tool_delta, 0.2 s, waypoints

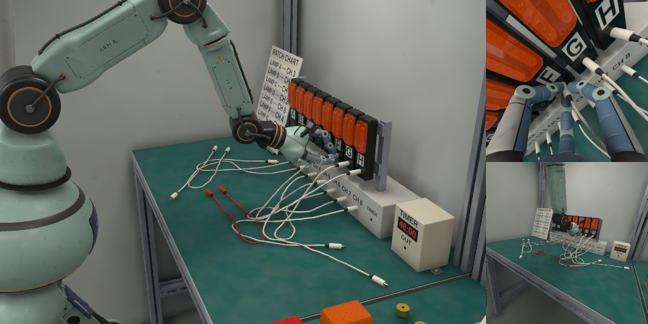R 220 546 1287, 89 42 18, -34 86 -37, 7, tips 0 -14 143, 9 4 145, -9 5 145. Base. Camera 681, -1 40 92, 100 2 0

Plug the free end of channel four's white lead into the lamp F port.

R500502498500500500493t500505497i492496495m508496495
